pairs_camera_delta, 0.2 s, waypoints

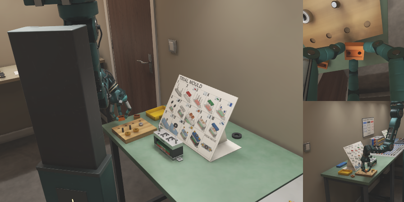R -166 81 1542, 10 90 42, -96 -1 27, 32, tips 0 -26 152, 25 14 152, -16 9 151. Base. Camera 746, -7 -92 -39

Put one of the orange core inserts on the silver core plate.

position x=+33 y=-4 z=-43 rotation rx=+1.4 ry=-0.5 rz=-2.9 grip=-15 thumb thumb_x=+0 thumb_y=+14 thumb_z=-6 index index_x=-16 index_y=-12 index_z=-8 middle middle_x=+12 middle_y=-5 middle_z=-5
